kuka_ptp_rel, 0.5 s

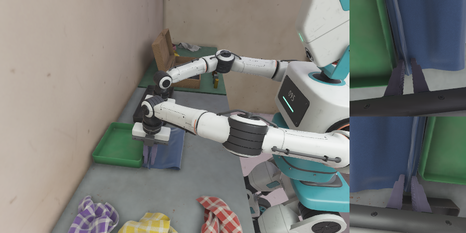R joints 95 7 -107 46 102 -78 -53, 632 -98 19, 9 0 -100, 100 1 9, 16. L joints 99 9 -116 51 -70 74 -51, 624 105 21, 9 0 -100, -100 -1 -9, 16. Torso joints 269. Base. Camera 484 626 624, 7 -81 -58, -99 -12 4

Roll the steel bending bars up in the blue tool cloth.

R: PTP_REL {A1 3.13, A2 0.06, A3 1.20, A4 -0.13, A5 1.08, A6 -3.35, A7 -0.37}
L: PTP_REL {A1 2.82, A2 0.25, A3 1.21, A4 0.07, A5 0.90, A6 3.09, A7 -0.29}
